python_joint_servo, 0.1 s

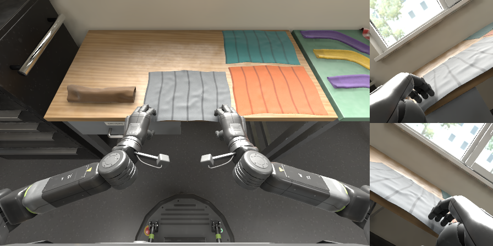R joints 28 46 -65 136 -28 -74 81, 418 -116 774, 52 13 -85, 85 0 52, 53, tips 15 16 124, 21 82 125, 4 87 125, -12 83 122, -27 83 111. L joints 26 45 -63 136 -28 -72 79, 419 114 774, 52 -14 -84, -85 0 -52, 52, tips 15 -17 124, 21 -83 126, 4 -86 126, -12 -84 122, -27 -81 111. Torso joints 204. Base. Head 0 52. Camera 130 0 1272, 51 0 -86, 0 -100 0
right.servo_j([0.486, 0.797, -1.135, 2.377, -0.480, -1.285, 1.405])
right.gripper.move(0.053)
right.move_thumb(0.015, 0.016, 0.124)
right.move_index(0.021, 0.082, 0.125)
right.move_middle(0.004, 0.087, 0.125)
right.move_ring(-0.012, 0.083, 0.122)
right.move_little(-0.027, 0.083, 0.111)
left.servo_j([0.449, 0.778, -1.091, 2.370, -0.483, -1.262, 1.370])
left.gripper.move(0.052)
left.move_thumb(0.015, -0.017, 0.124)
left.move_index(0.021, -0.083, 0.126)
left.move_middle(0.004, -0.086, 0.126)
left.move_ring(-0.012, -0.084, 0.122)
left.move_little(-0.027, -0.081, 0.111)
torso.move(0.204)
base.move(0.000, 0.000, 0.000)
head.move(0.000, 0.907)

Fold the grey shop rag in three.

right.servo_j([0.441, 0.797, -1.150, 2.339, -0.637, -1.229, 1.466])
right.move_thumb(0.015, 0.014, 0.124)
right.move_index(0.021, 0.081, 0.125)
right.move_middle(0.004, 0.083, 0.125)
right.move_ring(-0.012, 0.081, 0.122)
right.move_little(-0.027, 0.085, 0.109)
left.servo_j([0.409, 0.778, -1.104, 2.337, -0.621, -1.209, 1.422])
left.gripper.move(0.053)
left.move_thumb(0.015, -0.013, 0.124)
left.move_index(0.021, -0.081, 0.126)
left.move_middle(0.004, -0.080, 0.126)
left.move_ring(-0.012, -0.081, 0.122)
left.move_little(-0.028, -0.083, 0.109)
head.move(-0.002, 0.906)
